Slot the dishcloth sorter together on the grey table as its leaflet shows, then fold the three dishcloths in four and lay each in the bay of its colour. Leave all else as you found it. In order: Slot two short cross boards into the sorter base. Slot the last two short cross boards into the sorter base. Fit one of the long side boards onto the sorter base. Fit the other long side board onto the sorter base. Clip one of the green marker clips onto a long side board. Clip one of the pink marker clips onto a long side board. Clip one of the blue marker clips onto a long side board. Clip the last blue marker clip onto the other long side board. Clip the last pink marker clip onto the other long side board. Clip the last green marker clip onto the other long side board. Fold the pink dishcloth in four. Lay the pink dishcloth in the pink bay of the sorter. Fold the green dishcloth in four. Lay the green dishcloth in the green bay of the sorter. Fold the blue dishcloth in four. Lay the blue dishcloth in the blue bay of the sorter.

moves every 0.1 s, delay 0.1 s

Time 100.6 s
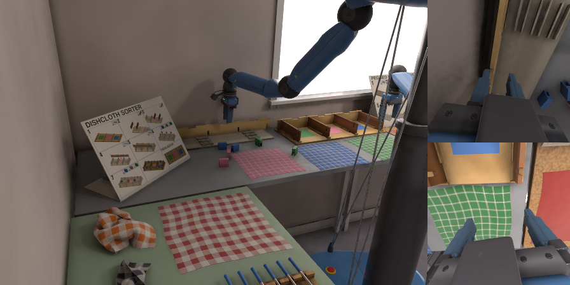C522 R719629649500600500589500546093e726592572 L515633655496599511532511406033e577573596

R501501499 L495500500
hold
R500500500
hold
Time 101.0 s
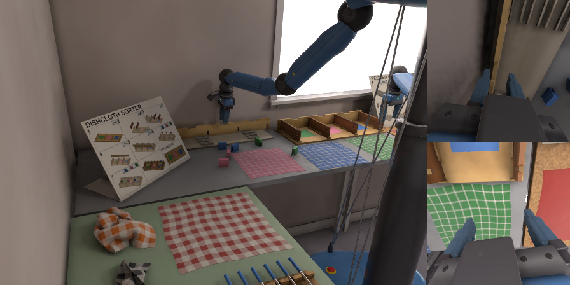C522 R720629649500600500589500546093e726592572 L513633655496599511533512406033e576572596

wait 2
L500500500501500500500
L500502501
L500504501
L500505501
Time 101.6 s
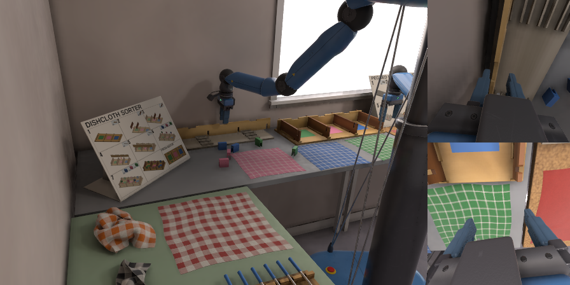C522 R720629649500600500589500546093e726592572 L513634655496599511533512406033e576572596

L500505500
L500505500
L500505501
L500505501
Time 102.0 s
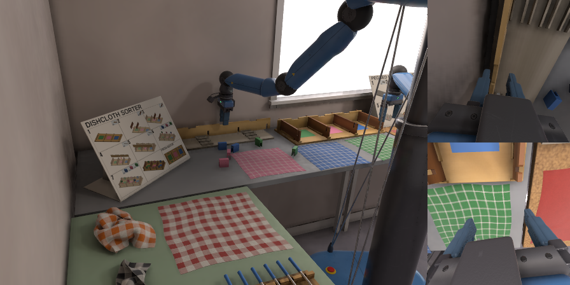C522 R720629649500600500589500546093e726592572 L513637655496599511533512406033e575572596

L500505501
L499505501
L499505501
L500505500
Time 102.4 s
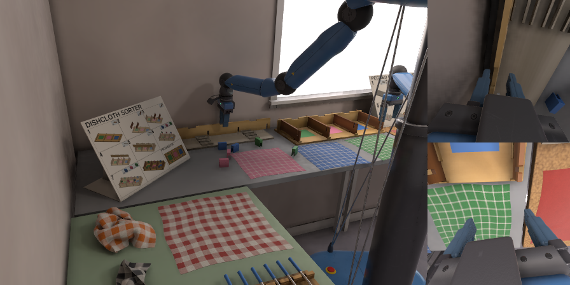C522 R720629649500600500589500546093e726592572 L512639656496599511533512406033e575571597

L500505501
L500505501
L500505501
L500505500
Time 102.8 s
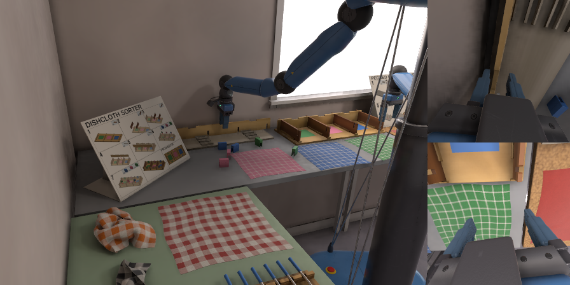C522 R720629649500600500589500546093e726592572 L512641656496599512533512406033e575571597

L500505500
L500505501
L500505501
L500505501
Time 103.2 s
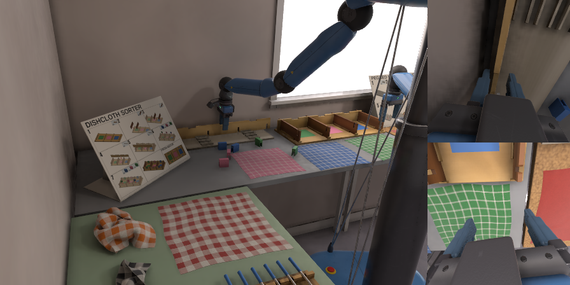C522 R720629649500600500589500546093e726592572 L512644656496599511533512406033e574570598

L500505501501500500500
L500504500
hold
hold
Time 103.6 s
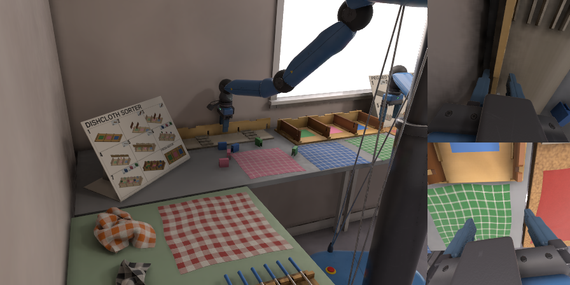C522 R720629649500600500589500546093e726592572 L512646657496599512533513406033e574569598

L500500500500500500467
L500500500
hold
hold
hold
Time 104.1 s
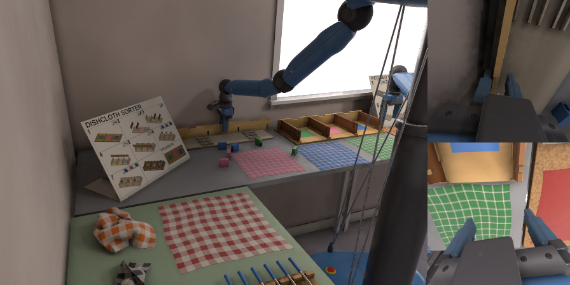C522 R720629649500600500589500546093e726592572 L512646657496599512533513406012e573569598

hold
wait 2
L500496499
L501491498
L502481498
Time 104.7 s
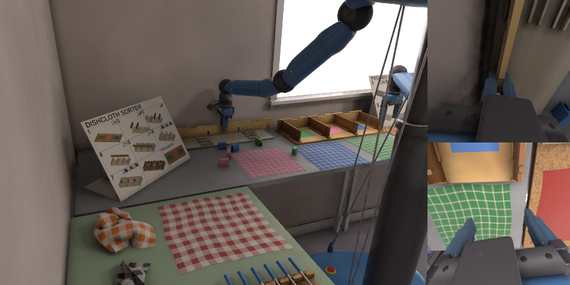C522 R719629649500600500589500546093e726592572 L512645657496599512532513406012e574570598

L505474497499500500500
L511470496498500499500
L516468496496500498500
L522474496496501498500
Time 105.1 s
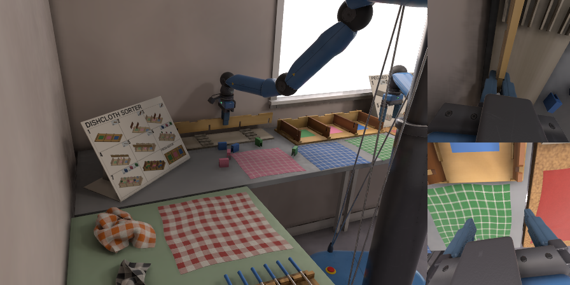C522 R720629649500600500589500546093e726592572 L516634655497599510533511406012e578574596

L527481498497501499500
L533490499497500499500
L537495500498500499500
L538498500498500499500
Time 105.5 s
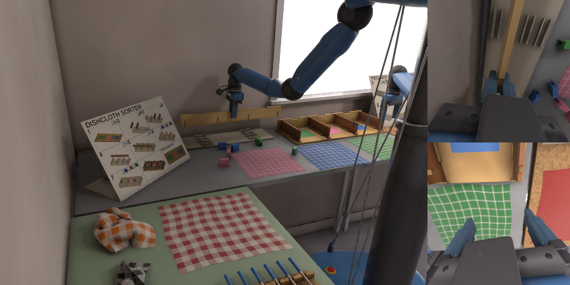C522 R719629649500600500589500546093e726592572 L528627654498600506532506406012e586579593

L538499501
L538499501499500499500
L538499500499501499500
L538499500498501499500
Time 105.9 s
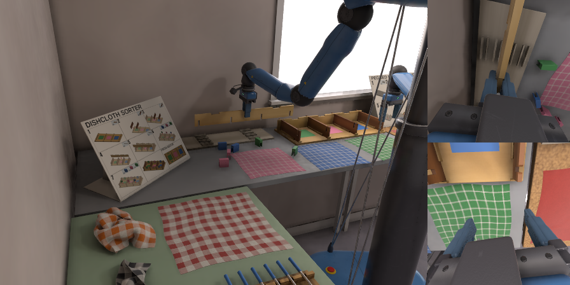C522 R720629649500600500589500546093e726592572 L545626654499600504533504406012e595584590

L538499501
L538499501499500499500
L538499500499500499500
L538499500499500499500
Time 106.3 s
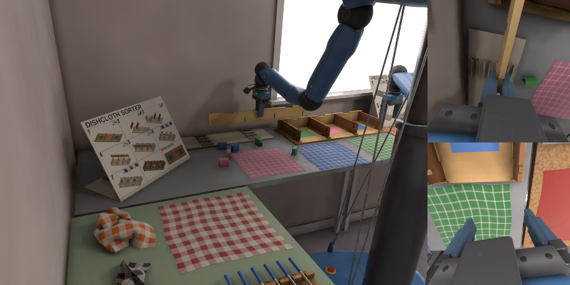C522 R720629649500600500589500546093e726592572 L562626654499600502532502405012e603587586

L537499500499500499500
L537499499
L538499498499501499500
L538499498
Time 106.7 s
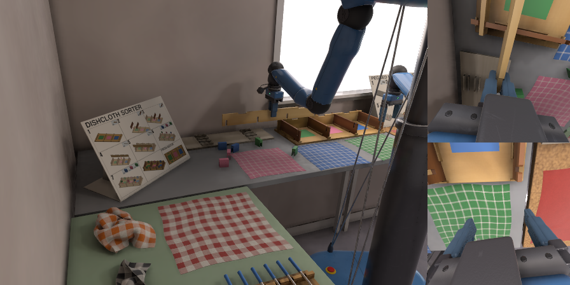C522 R720629649500600500589500546093e726592572 L580626654500600500532500405012e610590583

L537500498
L537500497
L537499497
L538499497
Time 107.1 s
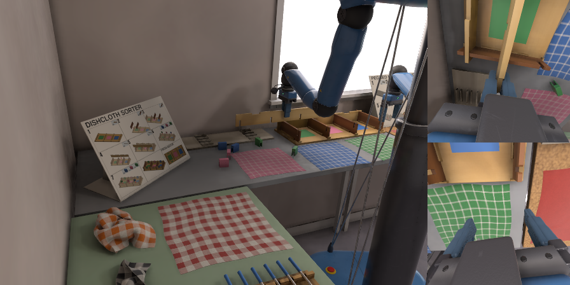C522 R720629649500600500589500546093e726592572 L595626653500600500532500405012e615591578

L538500497
L537500497
L537499497
L537499497
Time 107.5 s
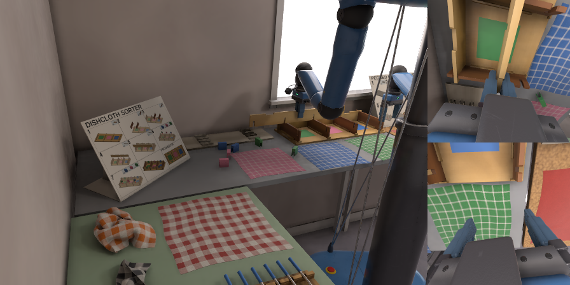C522 R720629649500600500589500546093e726592572 L611626651500600500532500405012e619592575

L538500497
L538500498
L537499498
L537499498
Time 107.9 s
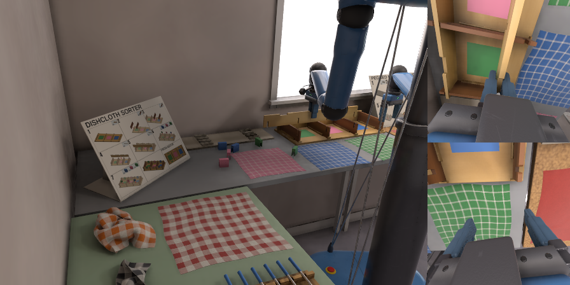C522 R720629649500600500589500546093e726592572 L628626650500600500532500405012e622592574

L537499498
L538500499
L537501501
L537501503
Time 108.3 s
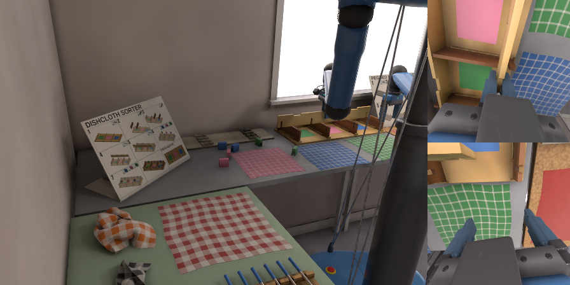C522 R720629649500600500589500546093e726592572 L644627649500600500532500405012e626592576

L536501505
L531501505
L524501504
L516501502
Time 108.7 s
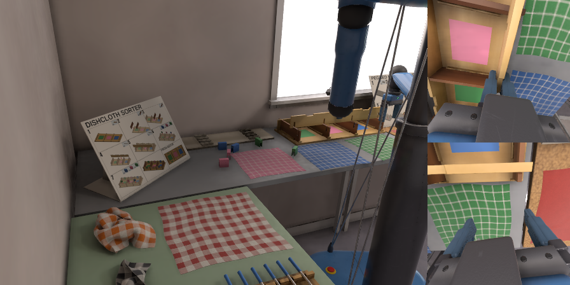C522 R720629649500600500589500546093e726592572 L659627651500600500532500405012e630590580

L509500501
L504499501
L501499500
hold
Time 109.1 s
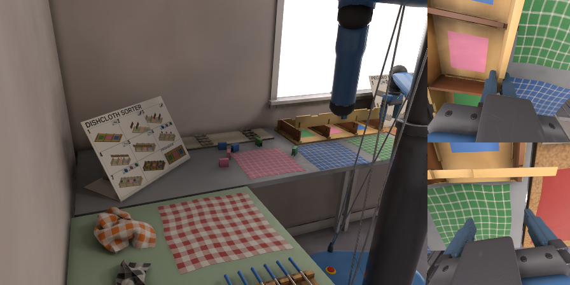C522 R720629649500600500589500546093e726592572 L663628652500600500532500405012e631590581

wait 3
L500500500
L500501500500499501500
L500502500
L500503500
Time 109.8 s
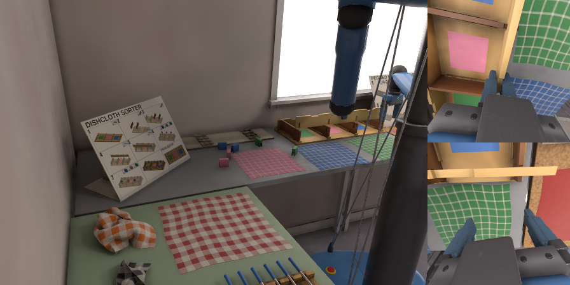C522 R720629649500600500589500546093e726592572 L663628652500600500532500405012e631590581

L499505500
L499505500
L500505499
L500505499
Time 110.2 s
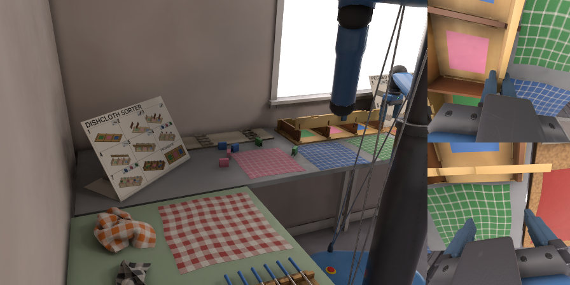C522 R720629649500600500589500546093e726592572 L662631652500600500532500405012e631590581

L500505500
L500504500
L500504500
L500505500
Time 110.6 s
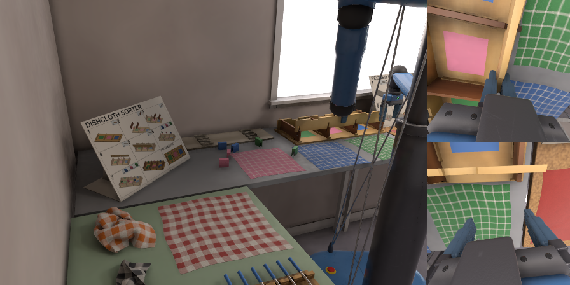C522 R720629649500600500589500546093e726592572 L662633652500600500532500405012e631590580

L500505500
L500504500
L500504499
L500505499
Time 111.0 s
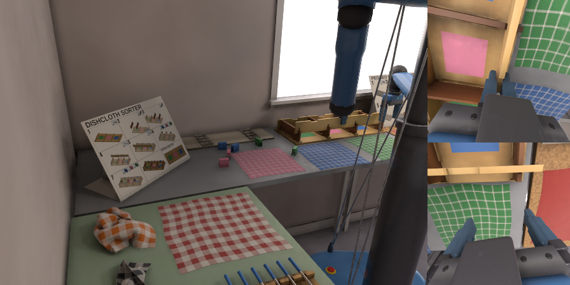C522 R720629649500600500589500546093e726592572 L662636652500600500532500405012e630591580

L500505500
L500505500
L500505500
L500505499
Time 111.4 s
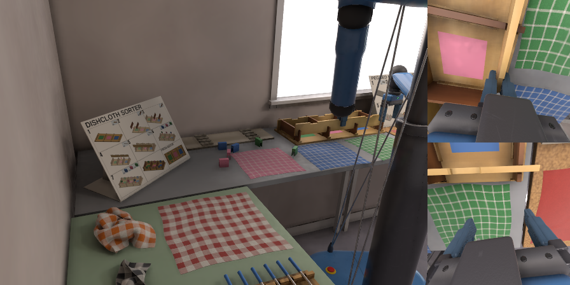C522 R720629649500600500589500546093e726592572 L663638652500600500532500405012e630591579

L500505499
L500505500
L500505500
L500504500
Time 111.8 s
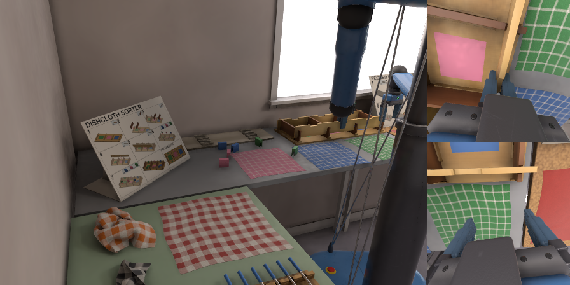C522 R720629649500600500589500546093e726592572 L662641652500600500532500405012e630591579

L500504500
L500505500
L500505500
L500505500
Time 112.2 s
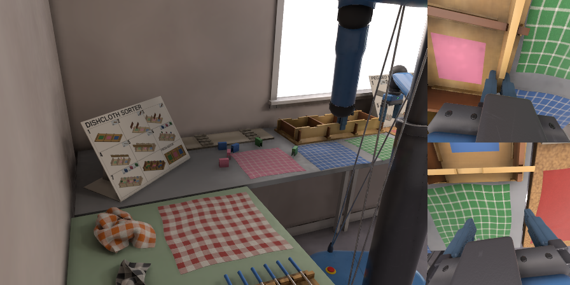C522 R720629649500600500589500546093e726592572 L662643652500600500532500405012e630591579

L500505500
L500504499
L500503499
L500502500
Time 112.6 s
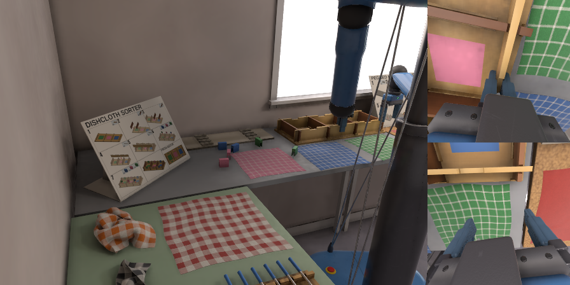C522 R720629649500600500589500546093e726592572 L662645652500600500532500405012e630591579

L500503500
hold
L500500500
hold
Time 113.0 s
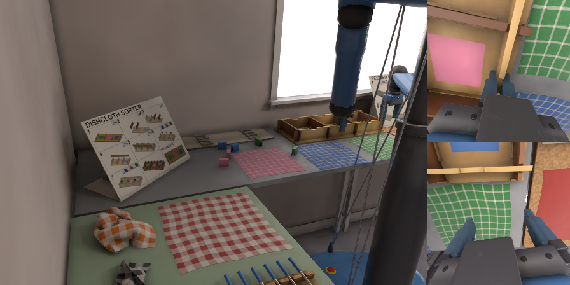C522 R720629649500600500589500546093e726592572 L662645652500600500532500405012e630591579

hold
hold
hold
hold
L500500500500500500516
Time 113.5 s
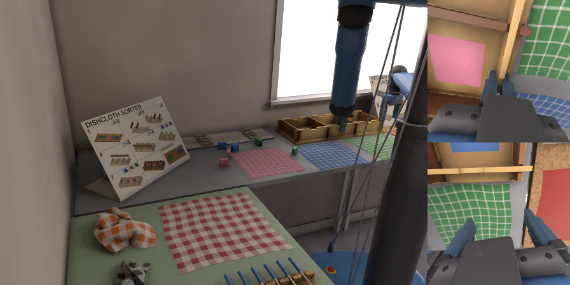C522 R720629649500600500589500546093e726592572 L662645652500600500532500405012e630591579

hold
hold
hold
hold
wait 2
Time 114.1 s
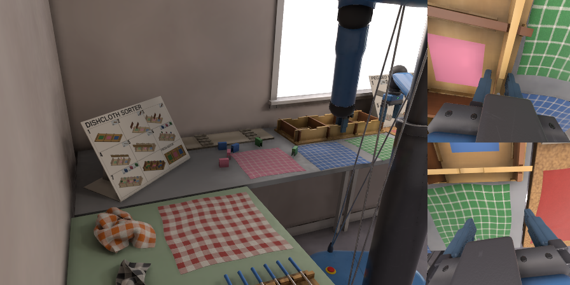C522 R720629649500600500589500546093e726592572 L662645652500600500532500405028e630591579

hold
L500495499
L500489499
L500479499
L498471499500499500500
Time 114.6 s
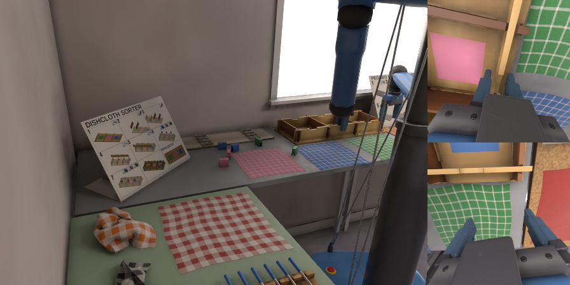C522 R720629649500600500589500546093e726592572 L662640651500600500532500405028e630591579

L491471497500497500500
L482476495500494500500
L471485492500490500500
L461494489500486500500
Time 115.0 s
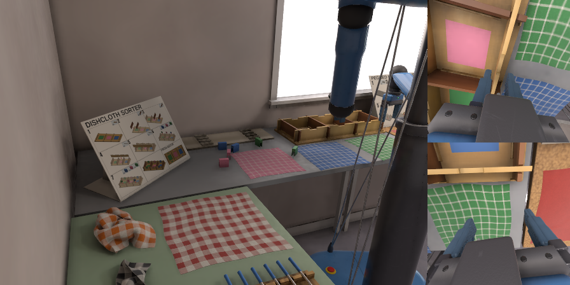C522 R720629649500600500589500546093e726592572 L655630649500600500541500409028e628592577

L457499488500485500500
L457499488500485500500
L457499488500484500500
L457499488500485501500
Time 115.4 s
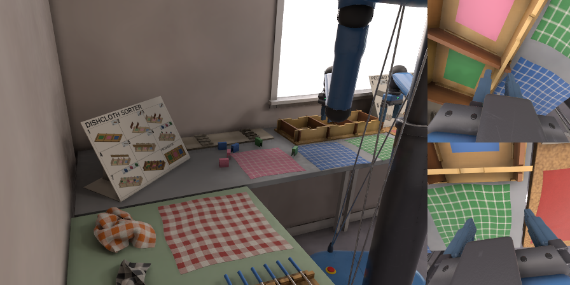C522 R720629649500600500589500546093e726592572 L636629644501600501561500421028e622593568

L457499488500485501500
L457500488500485501500
L459500489500485500500
L461500489500485500500
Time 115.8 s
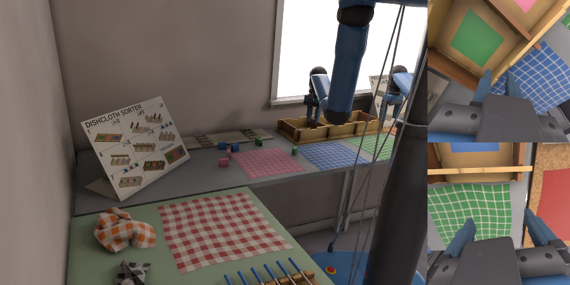C522 R720629649500600500589500546093e726592572 L617629639501600501577500437028e620594562

L465501491500484501500
L469502492499484501503
L471502493499485501500
L472502494500485501500
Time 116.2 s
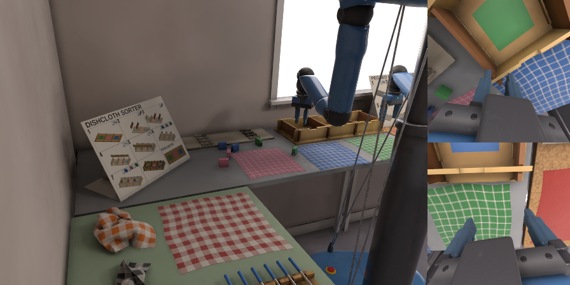C522 R720629649500600500589500546093e726592572 L603630636500600500590500457028e620594561

L472502493500484500500
L472502492500484500504
L472502493500485501500
L472502493500485501500
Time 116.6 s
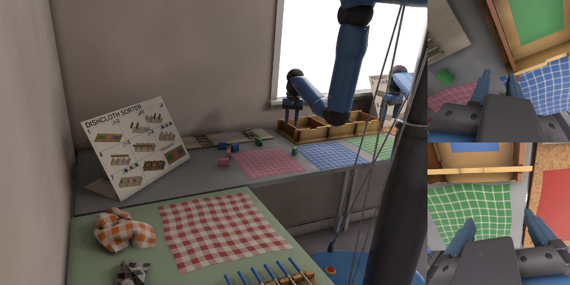C522 R720629649500600500589500546093e726592572 L590631633500600500598500480032e619594561

L472502493500485500500
L472502493500484500500
L472502494500484501500
L472502494500485501503
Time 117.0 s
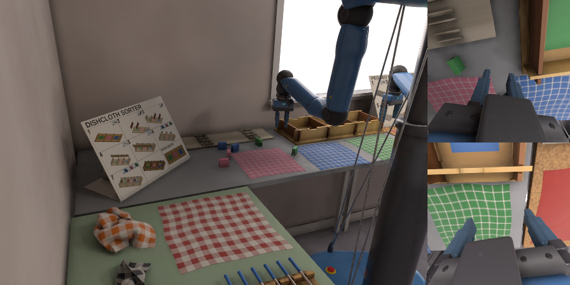C522 R720629649500600500589500546093e726592572 L578632630500600501600500504032e617594563

L472502493500485500500
L472502493499485500505
L472502493499485501500
L473503492500484501500
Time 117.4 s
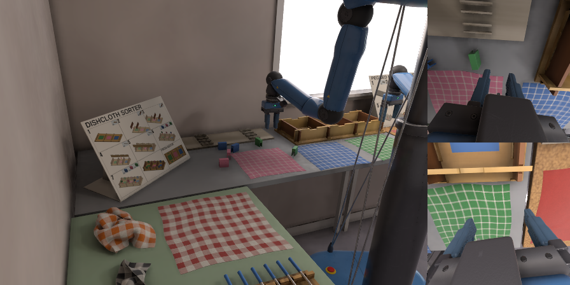C522 R720629649500600500589500546093e726592572 L565633627500600500596500526037e613593566

L473504493500484500500
L475505494500486500500
L483509496500490501500
L491513497500495501500
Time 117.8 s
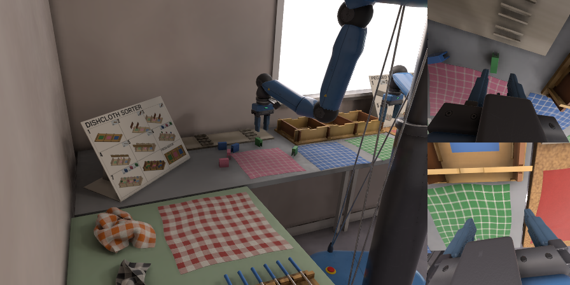C522 R720629649500600500589500546093e726592572 L555636625500600500589500546037e610593568

L496513498
L499509499
L500504500500500500500
hold
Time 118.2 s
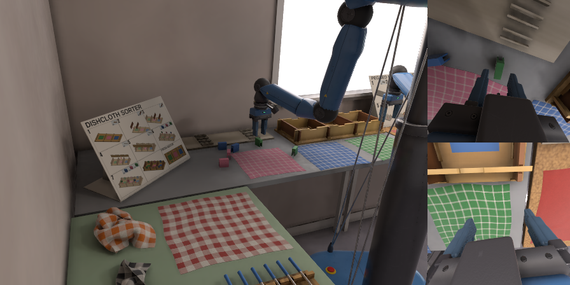C522 R720629649500600500589500546093e726592572 L554640624500600500588500547037e610593568

hold
hold
L500502500
L500504500
L500508500
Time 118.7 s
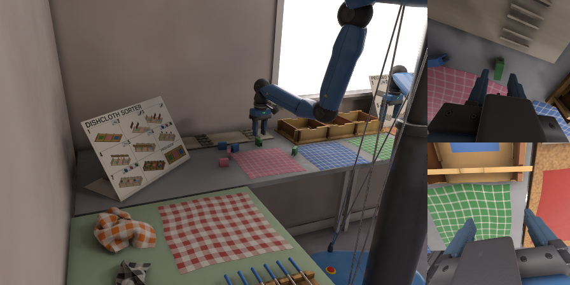C522 R720629649500600500589500546093e726592572 L554641624500600500588500547037e610593568

L500512500500499500500
L500515499
L500515500
L500514500
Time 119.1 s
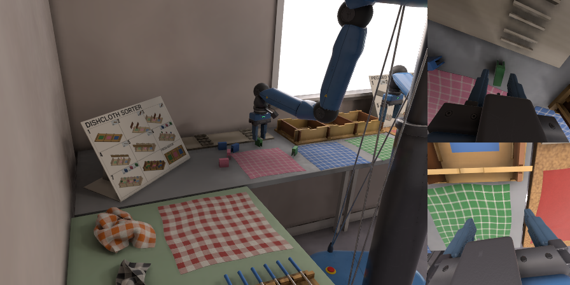C522 R720629649500600500589500546093e726592572 L554647624500600500588500548037e610593568

L500511500
L499507500500499500500
L500504500
L500501500
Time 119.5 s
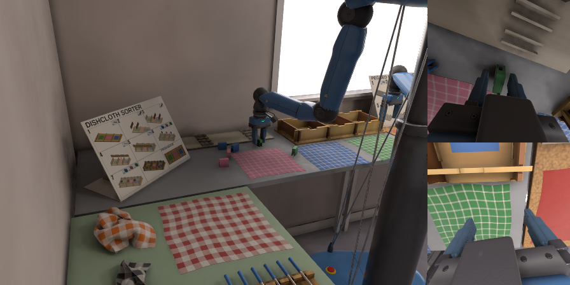C522 R720629649500600500589500546093e726592572 L554651624500600500587500549037e610593568

hold
hold
L500500500500500500463
hold
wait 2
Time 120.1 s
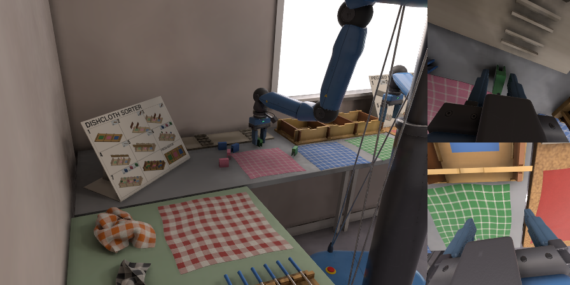C522 R720629649500600500589500546093e726592572 L554651624500600500587500549029e610593568

hold
hold
hold
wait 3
L500495500
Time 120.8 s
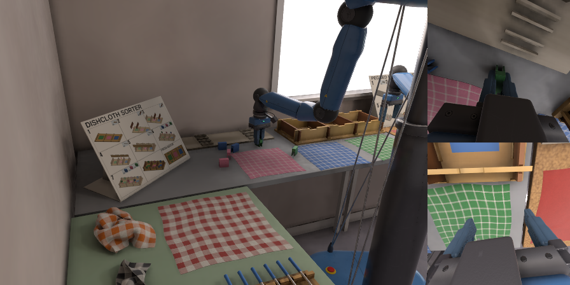C522 R720629649500600500589500546093e726592572 L554651624500600500587500548015e610593568

L500489500
L500481500
L501474500500501500500
L503474503500504500500
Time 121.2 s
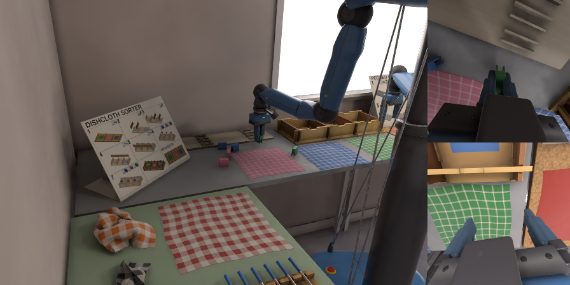C522 R720629649500600500589500546093e726592572 L554642625500600500588500547015e610593568

L506478506500508500500
L508484509500511500500
L510490510500513499500
L511492511500515499500
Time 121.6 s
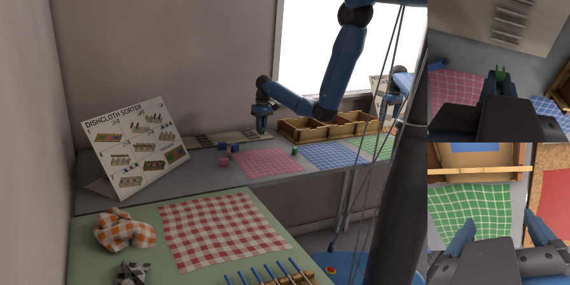C522 R720629649500600500589500546093e726592572 L557636628500600500594500534015e610592569

L511492512500515500500
L511492512500514500500
L510492511500514500500
L510492512500514500500
